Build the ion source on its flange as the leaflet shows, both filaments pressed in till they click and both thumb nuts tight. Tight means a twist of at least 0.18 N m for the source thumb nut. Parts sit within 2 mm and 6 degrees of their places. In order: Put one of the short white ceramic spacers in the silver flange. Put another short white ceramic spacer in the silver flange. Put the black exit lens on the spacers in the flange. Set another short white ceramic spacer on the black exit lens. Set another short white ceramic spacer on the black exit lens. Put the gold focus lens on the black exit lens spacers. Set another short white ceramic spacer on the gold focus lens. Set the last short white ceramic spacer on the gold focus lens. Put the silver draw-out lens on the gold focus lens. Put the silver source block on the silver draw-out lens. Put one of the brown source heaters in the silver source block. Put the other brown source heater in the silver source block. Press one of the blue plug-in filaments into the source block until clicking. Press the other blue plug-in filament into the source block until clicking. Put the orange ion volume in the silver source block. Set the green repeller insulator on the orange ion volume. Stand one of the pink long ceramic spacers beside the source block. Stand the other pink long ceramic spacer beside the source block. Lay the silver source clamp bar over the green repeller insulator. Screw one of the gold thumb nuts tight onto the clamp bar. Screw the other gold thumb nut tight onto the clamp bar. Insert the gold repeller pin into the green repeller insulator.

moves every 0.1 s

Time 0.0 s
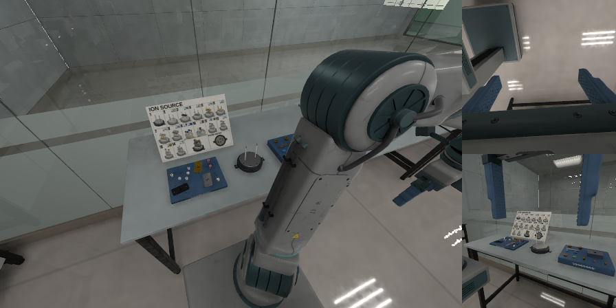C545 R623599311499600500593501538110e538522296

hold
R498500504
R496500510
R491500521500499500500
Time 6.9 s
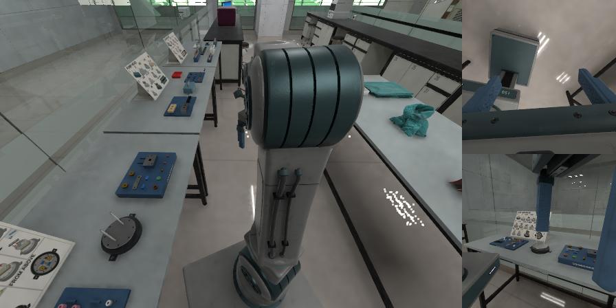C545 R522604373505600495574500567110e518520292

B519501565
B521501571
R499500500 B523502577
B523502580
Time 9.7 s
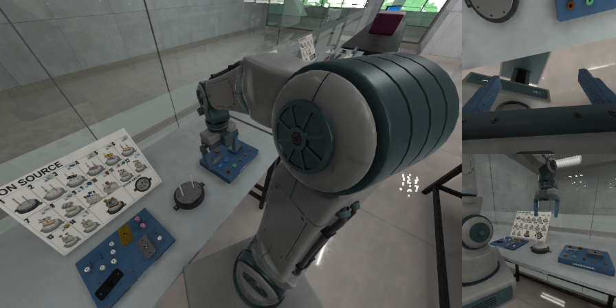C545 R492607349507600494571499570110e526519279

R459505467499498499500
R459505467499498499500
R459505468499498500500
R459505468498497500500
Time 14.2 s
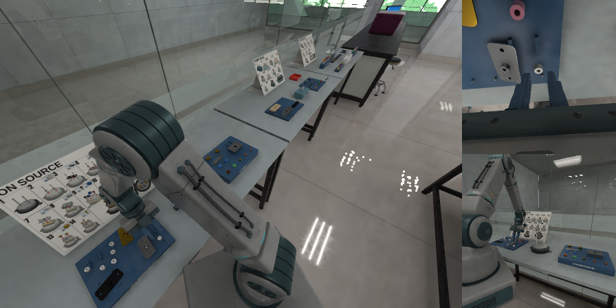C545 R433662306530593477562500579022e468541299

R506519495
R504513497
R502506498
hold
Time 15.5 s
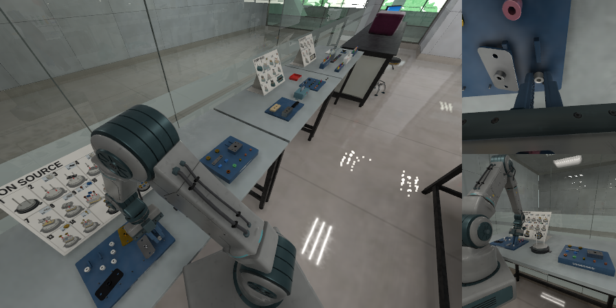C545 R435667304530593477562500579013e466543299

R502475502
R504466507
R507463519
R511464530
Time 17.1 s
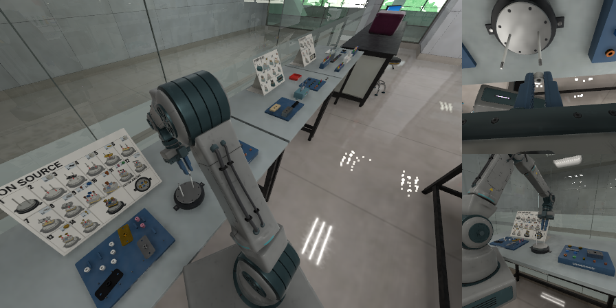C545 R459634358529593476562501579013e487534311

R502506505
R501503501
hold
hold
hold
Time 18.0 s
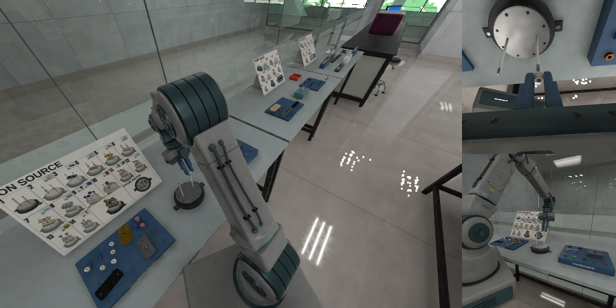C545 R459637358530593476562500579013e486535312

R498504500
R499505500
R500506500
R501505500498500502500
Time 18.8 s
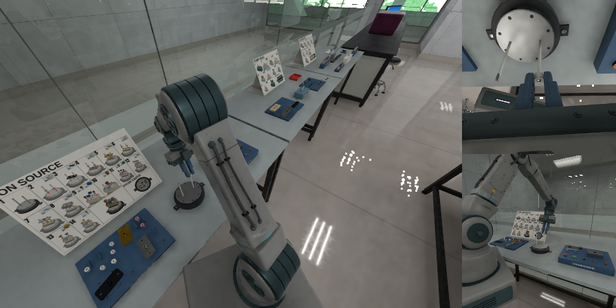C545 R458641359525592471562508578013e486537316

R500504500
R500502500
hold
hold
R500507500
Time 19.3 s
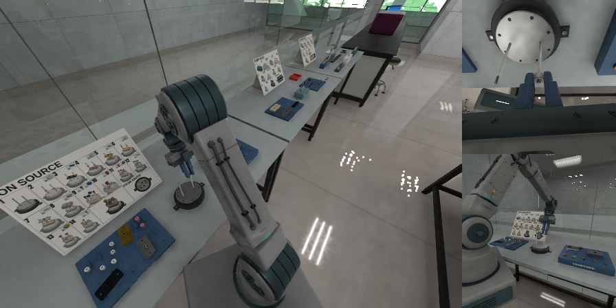C545 R458642358525592471562508578013e485537316

R500516500501499499500
R500529500502499498500
R500538500504500497500
R499539500504500498500
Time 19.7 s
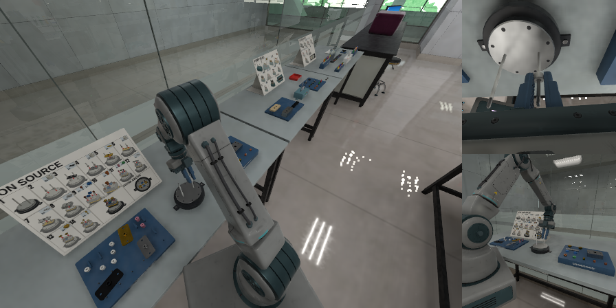C545 R458653358528592474561504579013e481541319

R499532500503500498500
R500521500502500499500
R500513500
hold
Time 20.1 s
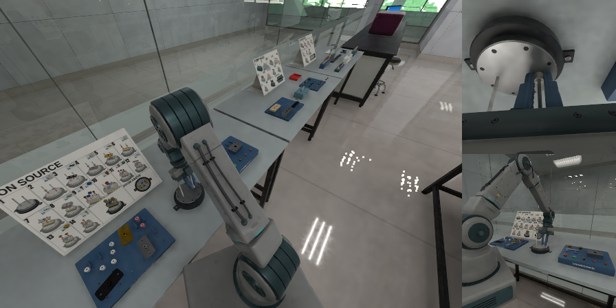C545 R458663358529593477561500579013e477545321

hold
hold
R500501500500500500514
R500501500500500500506
hold
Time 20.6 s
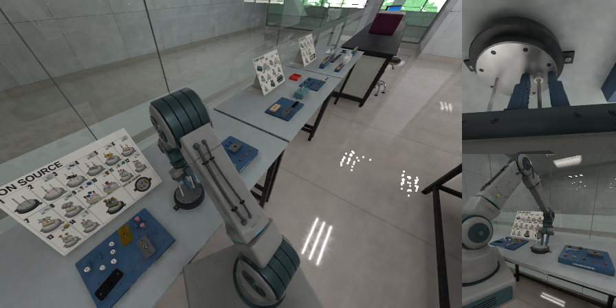C545 R458663358529593477561500579019e477546322

hold
R500497500
R500490500
R500477500
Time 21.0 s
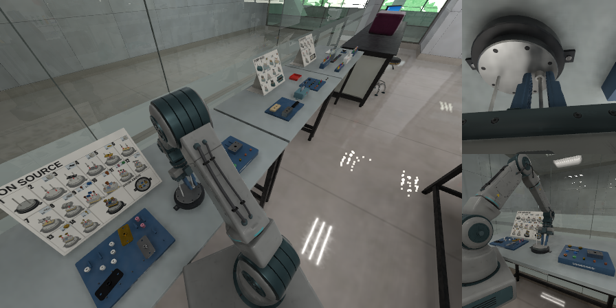C545 R458661358529593477561500579019e477545321

R501462500
R500451500
R500445499
R492451491
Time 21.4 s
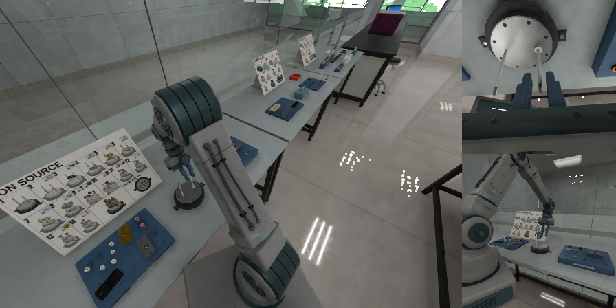C545 R458642358529593477561500579019e484537314

R478464478
R466480467
R460493461
R459502459500500500507
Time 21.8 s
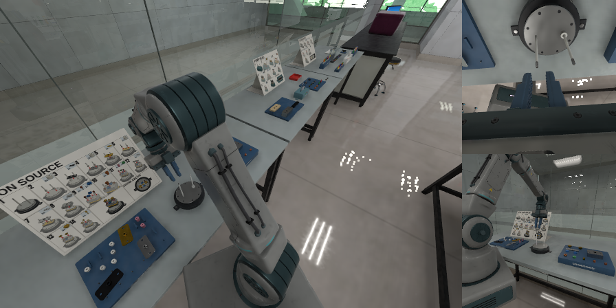C545 R448632348529593477561500579019e484534307

R458507459
R457510460e476509489
R457514462
R458517463
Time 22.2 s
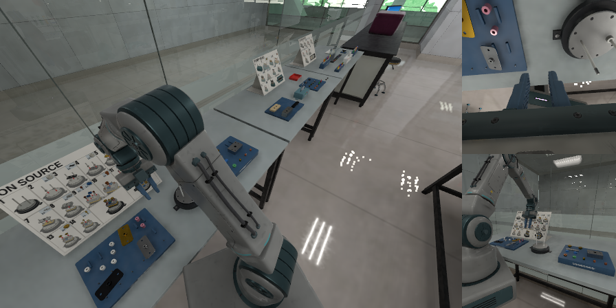C545 R428636329530593478561500579026e475537302

R458517463
R457517463
R457517462
R458518463
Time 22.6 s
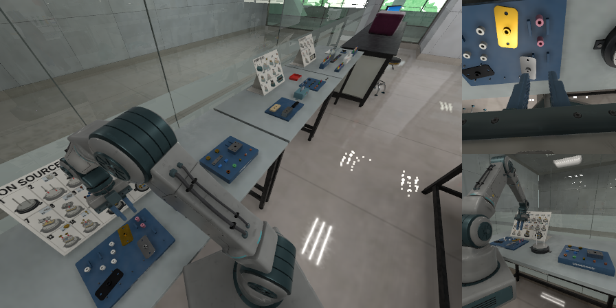C545 R410643313530593478561499579026e463544299

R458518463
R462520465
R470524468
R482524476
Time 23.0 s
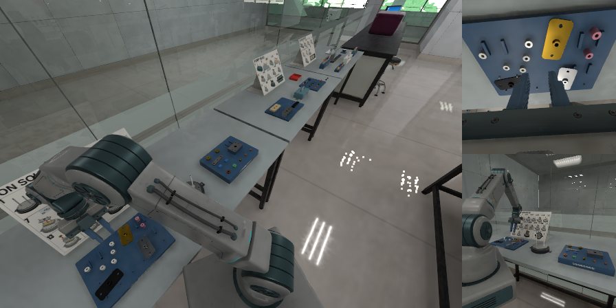C545 R395652298530593478561499579026e452555294

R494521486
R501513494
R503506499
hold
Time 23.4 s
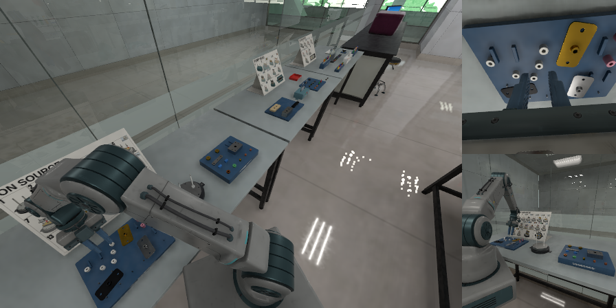C545 R394658294530593478561500579026e449558293

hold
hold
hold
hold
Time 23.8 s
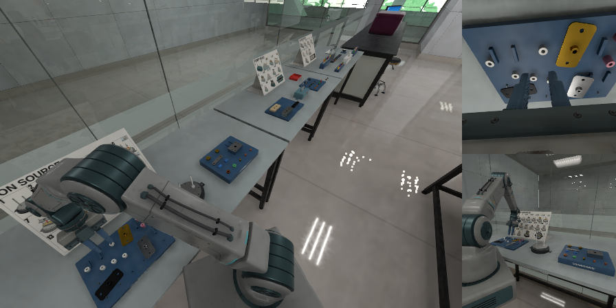C545 R394658295530593478561500579026e450557293

hold
hold
R507500498
R516500496
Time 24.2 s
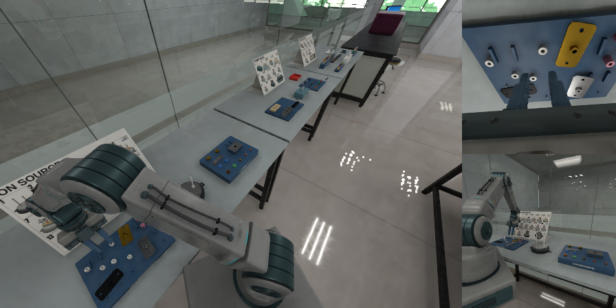C545 R395659294530593478561500579026e450557293

R528499493
R535499492
R532499493
R522499495
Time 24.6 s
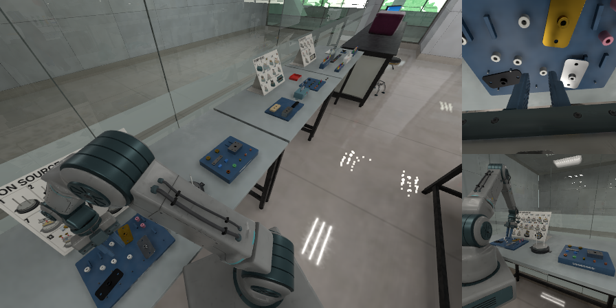C545 R407658292529593478561500579026e457548292

R510499497
R503500499
hold
hold
R502505499499501500496
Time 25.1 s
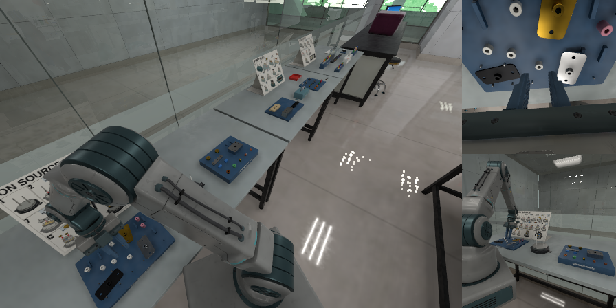C545 R410658291530593478561500579026e458547291

R504511497e496503497
R507518496e494505497
R508522494
R506519496
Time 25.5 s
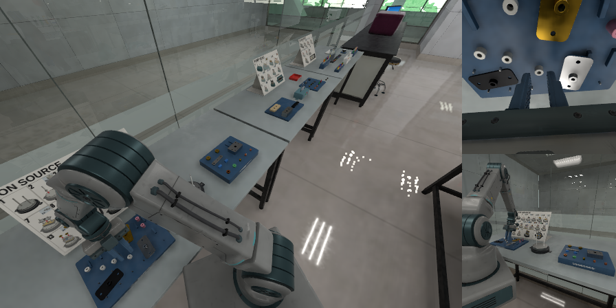C545 R412665289530593476562500579022e456549291

R504513497
R502506498
hold
hold
R500500501500500500487
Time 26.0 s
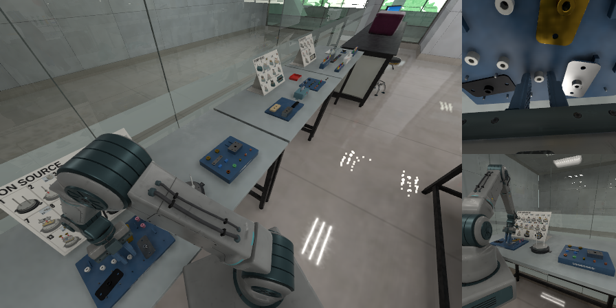C545 R413669288529593476562500579022e455550291

hold
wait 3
R501500500500500500495
hold
R500500500500500500504
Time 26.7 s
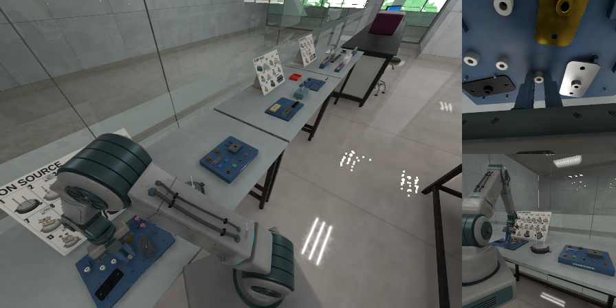C545 R413669289529593477562500579013e455550291

hold
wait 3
R500493500
R501485500
R503473504
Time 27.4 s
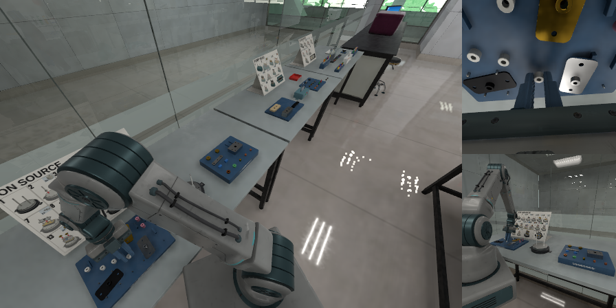C545 R413666289529593477562500579013e457549291

R507464511
R515464524
R523471535
R527476542
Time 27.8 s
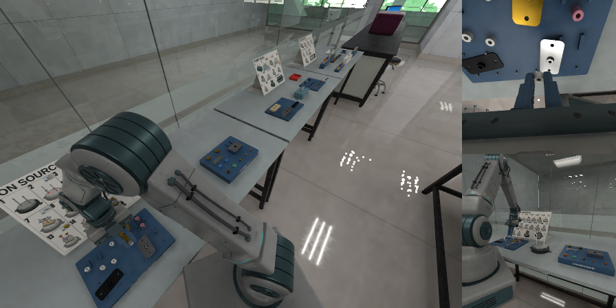C545 R419652298529593477562501579013e466541293

R528478544
R529479544
R529479544
R528479544
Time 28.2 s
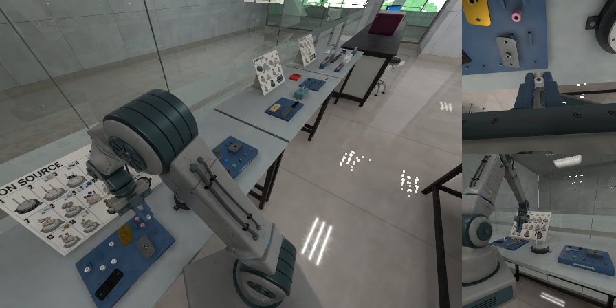C545 R429644314529593476562501579013e476535298

R528480544
R528481544
R528482544501499499500
R527488542
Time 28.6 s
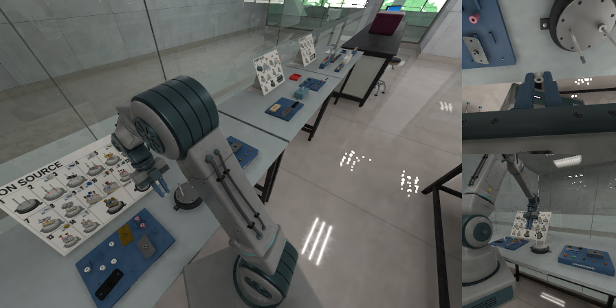C545 R442635335529593476562501579013e483533303

R523495538
R516504526
R508509513
R503508504
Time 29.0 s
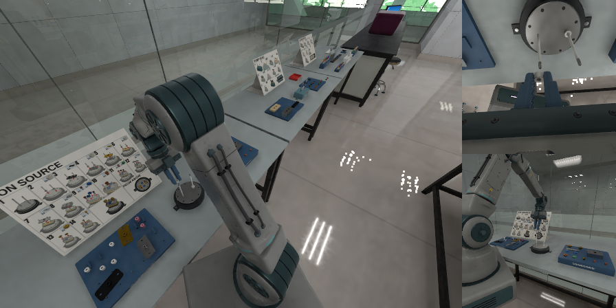C545 R449635346530593477561500579013e484534307

hold
R500501500
hold
hold
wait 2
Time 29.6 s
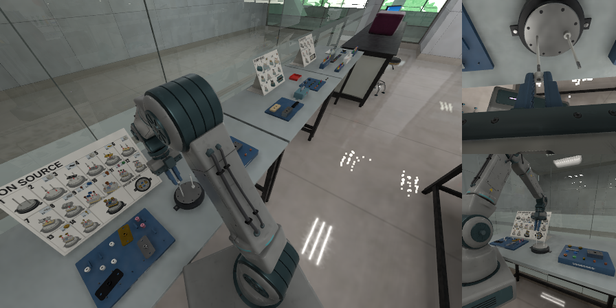C545 R449636347530593477561500579013e484534308

R500502500
R500504500
R500506500
R501506500
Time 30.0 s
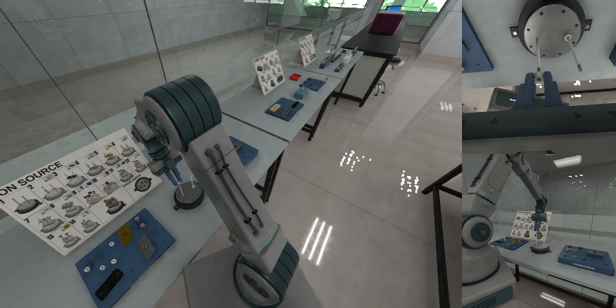C545 R449638347530593477561500579013e483535308

R501505500498501502500
R501505501496501503500
R501505501495500504500
R500506501496500503500
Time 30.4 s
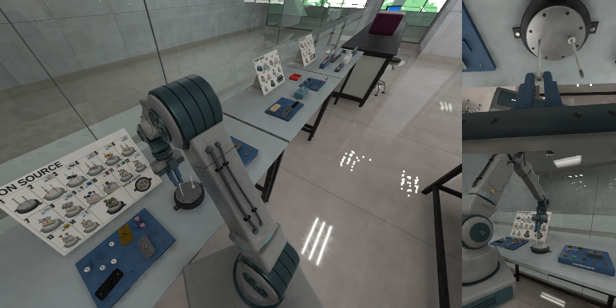C545 R449640347526592472562507578013e483535310

R500505500
R500505500
hold
hold
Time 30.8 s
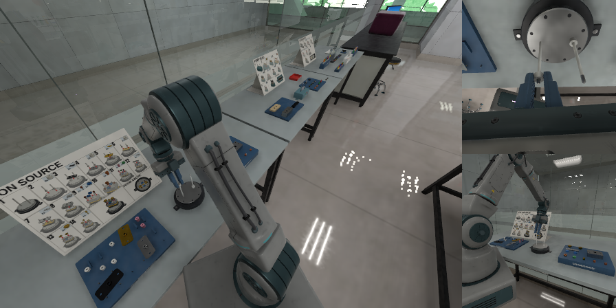C545 R449642347525592471562508578013e483536311

R501500500
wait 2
R500505500
R500513500
R500525500502500498500e486509503
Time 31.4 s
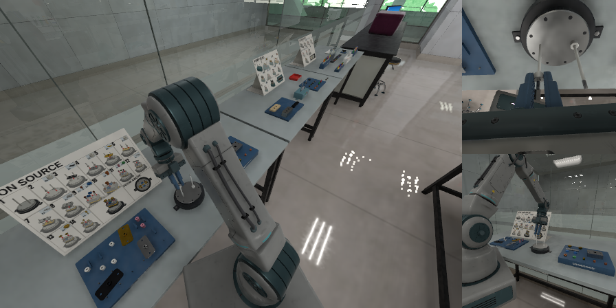C545 R449646347525592471562508578013e482537312

R500536500504500497500
R499539500504499497500
R500534500503500498500
R500524499502500499500
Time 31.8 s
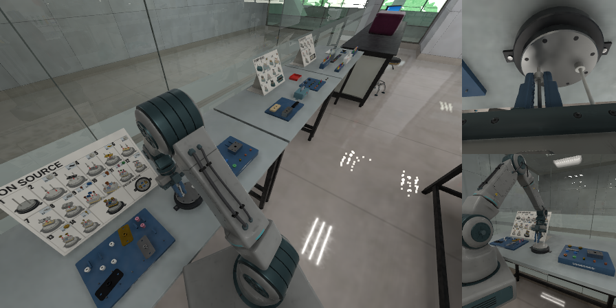C545 R449661346530592476562501579012e474543315

R500515500
R500507500
hold
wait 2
R500501500501500500514
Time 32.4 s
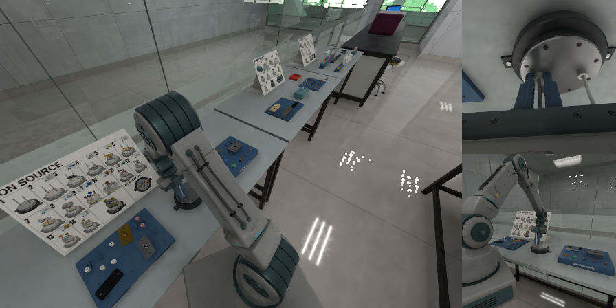C545 R449663347530593476562500579012e472545316

R500500500501500500507
hold
R500500500
R500499500
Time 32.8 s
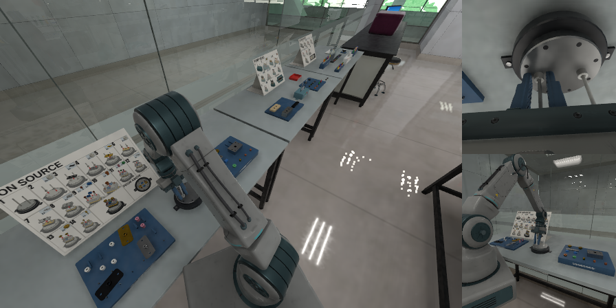C545 R449663346530593477562500579019e473545315

R500493500
R500485500
R500471500
R500458500
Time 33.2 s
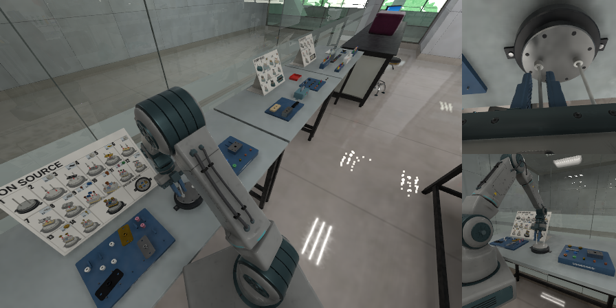C545 R449654346530593477562500579019e475542313

R500448500
R499447497
R491457484500500501500
R482471468501499502500
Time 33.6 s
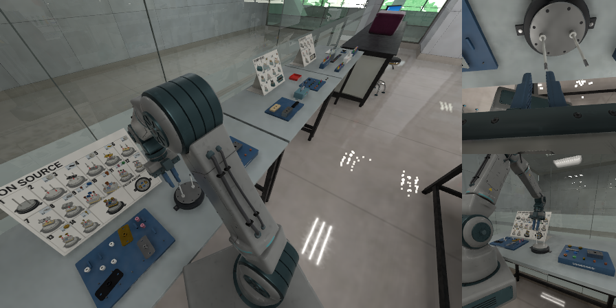C545 R447635342528593478561500579019e484533306

R475489456502498503500
R472502452504497505511
R471510451504496506500
R471512451504496506500
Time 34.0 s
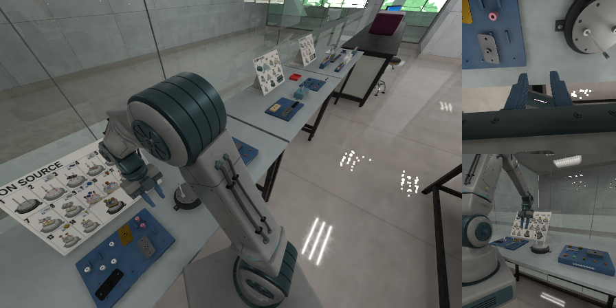C545 R435636322523596484557500582030e485530296

R471513452504497506500
R470512452504497507500
R471512452504496507500
R471512452504496507500
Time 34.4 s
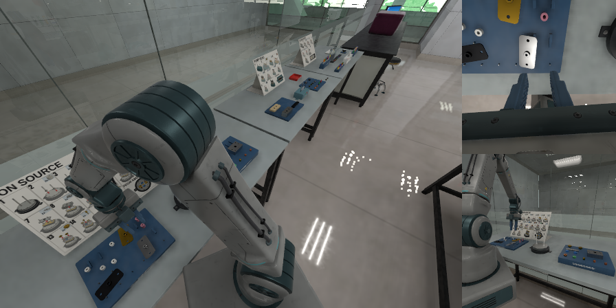C545 R425640304515598491554500584030e483529289

R471513452504497507500
R471513452503497507500e486505479
R471513451503496507500
R471514452503497507500
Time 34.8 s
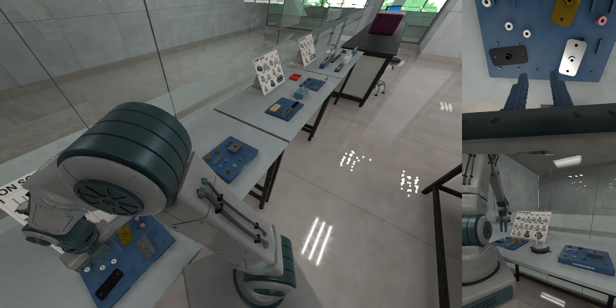C545 R411647281505600497549500587030e477532281

R475518459503498506500
R481523468502498504500
R489523482
R495518493
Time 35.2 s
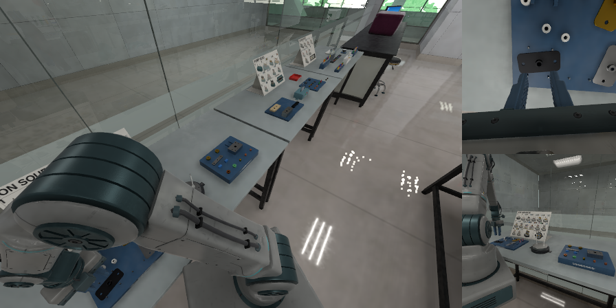C545 R404656270501600500547500588030e469537274

R499509499
hold
hold
R501500501
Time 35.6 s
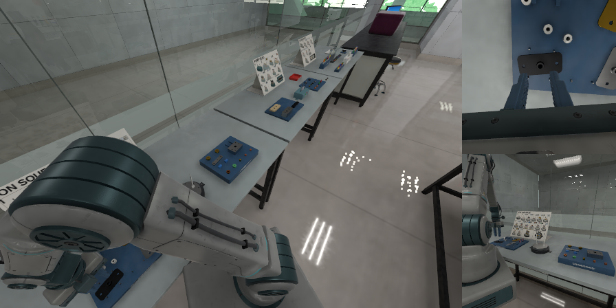C545 R404657270501600500547500588030e467538274

R501501501500500501496
R500505501
R500511501
R500520501
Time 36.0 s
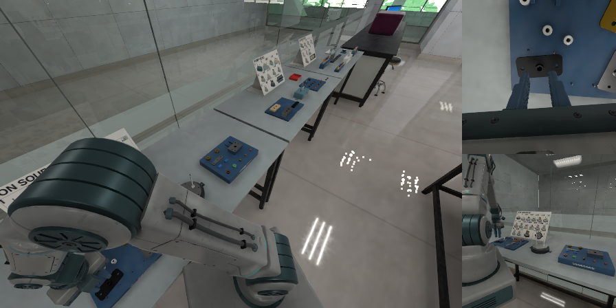C545 R404659270500600500547500588026e466538274

R501524501
R501521501
R501514501
R500507500
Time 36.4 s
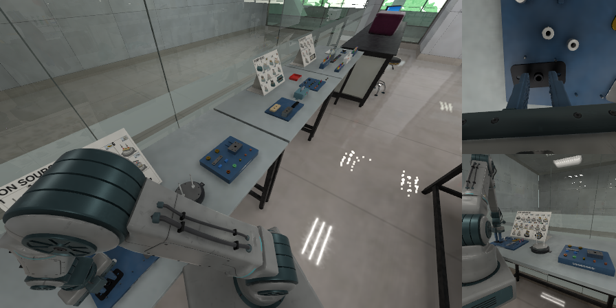C545 R404668271500600500547500588026e462542274

hold
hold
R500499500500500500481
hold
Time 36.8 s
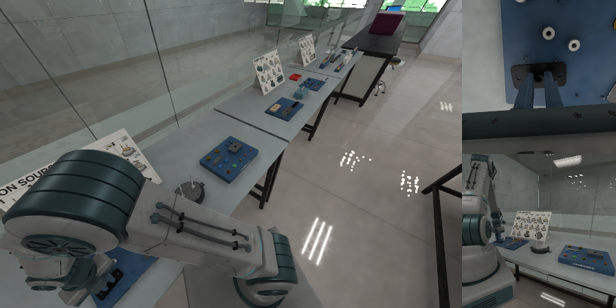C545 R404668270500600500547500588013e461543274

hold
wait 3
R500493500
R501484501
R504472506
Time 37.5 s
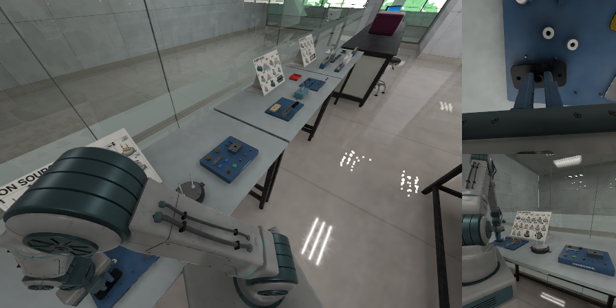C545 R405666271500600500547500588013e463541274

R508464513500501500500
R516465526500502500500
R523473538500502500500
R528479545500503499500
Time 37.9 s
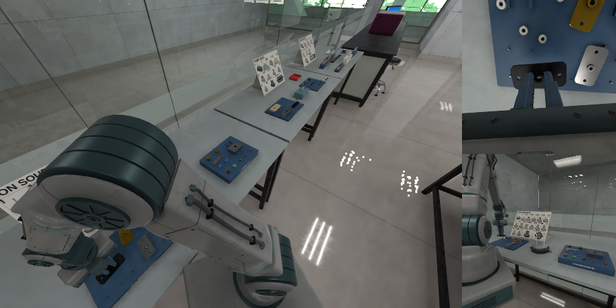C545 R409653278499600500549500587013e475533279

R529481547500503499500
R529482547500503500500
R529482547500503500500
R528482547500503499500
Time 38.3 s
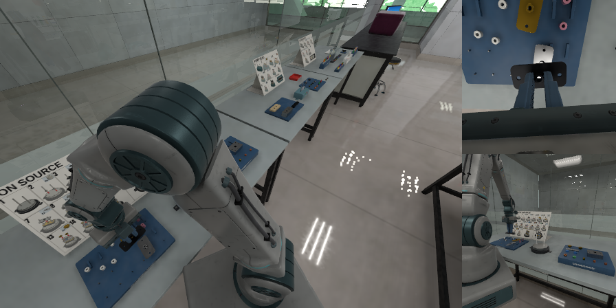C545 R422644300499600499553501585013e487527285

R528482547501503499500
R528482547501503500500
R529482547500503500500
R530485548500504500500
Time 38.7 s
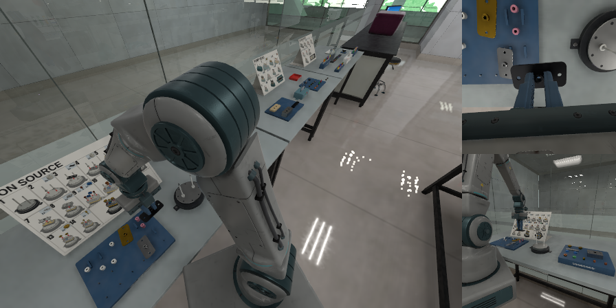C545 R434637320499600499556501583013e496524289

R529488548
R529492548501503499500
R529496548501503499500
R528499546500503500500
